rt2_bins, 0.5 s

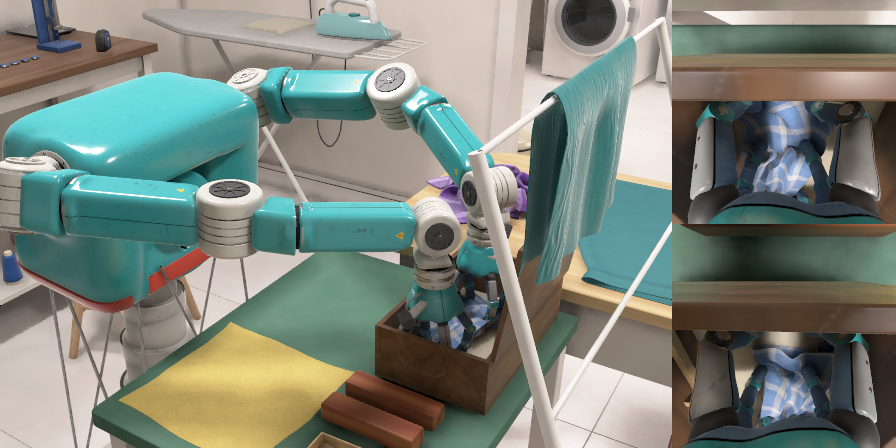R 608 -4 25, 5 0 -100, -69 72 -4, 62, tips 0 -37 123, 38 0 123, 0 38 124, -38 0 123. L 610 161 23, 0 0 -100, 72 69 0, 62, tips 0 38 123, 40 0 122, 0 -37 123, -35 0 123. Base. Camera 1025 -934 737, -48 76 -44, 85 53 -1

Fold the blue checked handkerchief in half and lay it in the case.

0 128 128 128 128 128 128 120 128 128 128 128 128 128 128 128 127 128 128 128 128 128 128 128 128 128 250 128 111 123 107 128 122 128 147 122 147 128 122 128 128 128
